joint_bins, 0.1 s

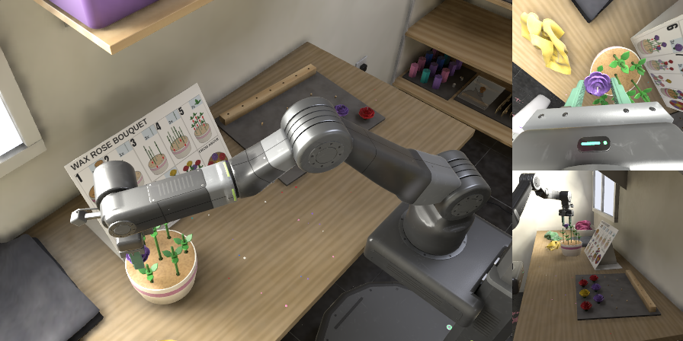R joints -60 60 37 0 83 3, 466 577 1046, 0 0 -100, 83 -55 0, 48. Torso joints 525. Base. Camera -121 824 1988, 45 -47 -76, -72 -69 0

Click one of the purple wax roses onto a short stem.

128 127 133 128 124 128 97 128 128 128 128
